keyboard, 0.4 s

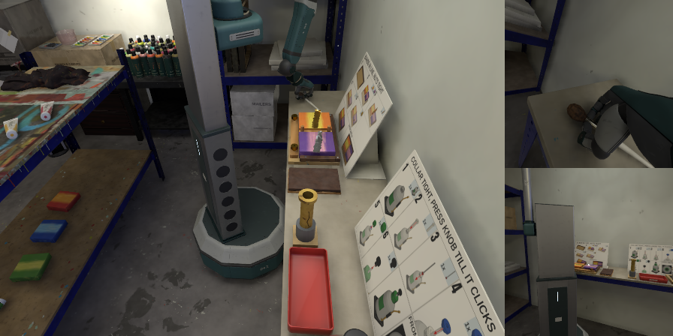R 211 740 1416, -5 99 14, 93 0 37, 0, tips 18 35 105, 19 56 107, 6 44 70. Base. Camera 735, -4 64 77, 100 6 0

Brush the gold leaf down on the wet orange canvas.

> x1 middle 0 0 -3
